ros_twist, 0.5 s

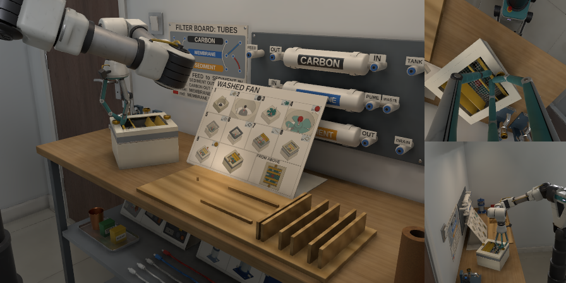R 476 -122 142, 0 1 -100, 36 93 1, 13, tips 0 -16 200, -6 2 192, -16 -1 199. Base. Camera -600 -951 513, 86 39 -32, 41 -91 -1

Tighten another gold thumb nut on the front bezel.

twist: {linear: {x: 0.000, y: 0.000, z: 0.000}, angular: {x: 0.00, y: 0.00, z: 0.00}}
gripper: {position: 0.056}
thumb: {thumb_x: 0.000, thumb_y: -0.018, thumb_z: -0.002}
index: {index_x: 0.071, index_y: 0.027, index_z: 0.002}
middle: {middle_x: -0.012, middle_y: 0.026, middle_z: 0.000}
cmd_vel: {linear: {x: 0.000, y: 0.000}, angular: {z: 0.000}}
